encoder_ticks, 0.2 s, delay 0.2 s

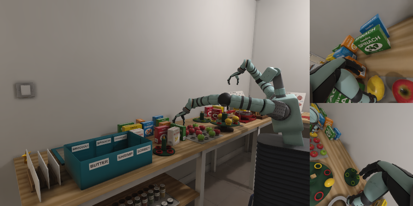R joints 137 80 -68 108 144 -124 103, 452 -198 413, 0 0 -100, 100 0 0, 55, tips 13 5 104, 18 73 105, 3 73 105. L joints 110 46 -108 51 102 -65 85, 756 274 88, 0 0 -100, -87 -50 0, 62, tips 13 -2 104, 18 -77 105, 3 -77 105. Torso joints 154. Base. Camera 103 1594 479, 56 -82 -15, -83 -56 1
3605,2962,1278,3272,3683,639,3219,55,13,5,104,18,73,105,3,73,105,3298,2566,822,2633,3205,1305,3019,62,13,-2,104,18,-77,105,3,-77,105,154,0,0,2048

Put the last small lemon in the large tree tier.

3605,2962,1278,3272,3683,639,3219,56,13,5,104,18,73,105,3,73,105,3282,2557,820,2629,3191,1317,3033,63,12,-3,104,18,-77,105,3,-77,105,154,0,0,2048
